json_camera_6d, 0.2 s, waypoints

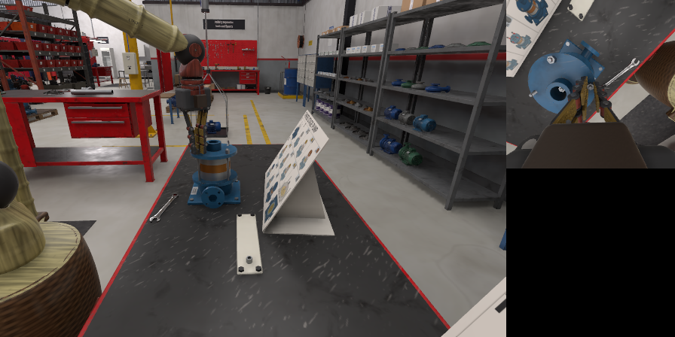R -173 -65 868, 0 93 37, -74 25 -63, 12. Camera 435, 1 -93 -36
{"arm": {"position": [-0.173, -0.065, 0.868], "rotation": [0.674, 0.271, -0.687, -0.739, 0.248, -0.627], "gripper": 0.012}}

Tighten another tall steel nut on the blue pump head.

{"arm": {"position": [-0.168, -0.063, 0.860], "rotation": [0.505, 0.313, -0.804, -0.863, 0.189, -0.469], "gripper": 0.000}}
